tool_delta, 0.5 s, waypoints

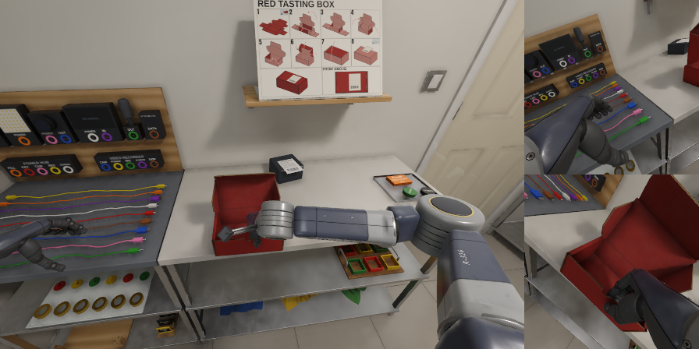R -17 519 384, 0 100 0, -29 0 96, 0, tips 15 41 124, 20 54 126, 4 52 124, -12 49 122, -27 50 110. L -485 459 321, 34 92 21, 5 20 -98, 80, tips 15 0 125, 21 -94 125, 4 -94 125, -13 -94 122, -27 -94 107. Base. Head -7 36. Camera 1396, 0 58 81, 100 0 0

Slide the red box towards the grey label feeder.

R466556500499500495500t502522490i499485494m500495498r500497499l500498500 L500500500500500500499t500500500i500500500m500500500r500500500l500499500 B500500500
